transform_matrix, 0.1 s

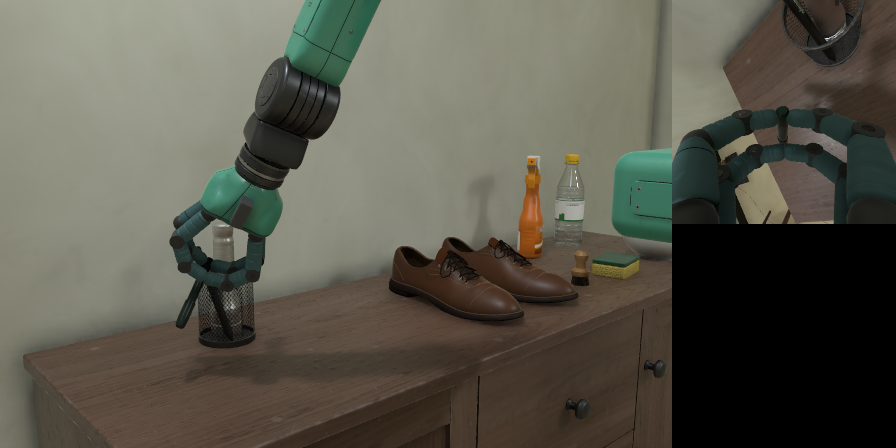R 564 387 126, 47 24 -85, -44 -77 -46, 6, tips 19 -11 131, 18 10 131, -18 6 130, -18 -6 130. Camera -152 763 329, 76 -62 -17, -64 -77 -1
matrix: 0.765 -0.436 0.475 0.564 -0.588 -0.772 0.239 0.387 0.263 -0.462 -0.847 0.126; gripper: 0.006; thumb: 0.019 -0.011 0.131; index: 0.018 0.010 0.131; middle: -0.018 0.006 0.130; ring: -0.018 -0.006 0.130

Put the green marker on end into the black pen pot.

matrix: 0.780 -0.296 0.552 0.575 -0.474 -0.855 0.210 0.371 0.410 -0.425 -0.807 0.141; gripper: 0.000; thumb: 0.019 -0.008 0.129; index: 0.018 0.004 0.127; middle: -0.018 0.002 0.127; ring: -0.018 -0.002 0.128
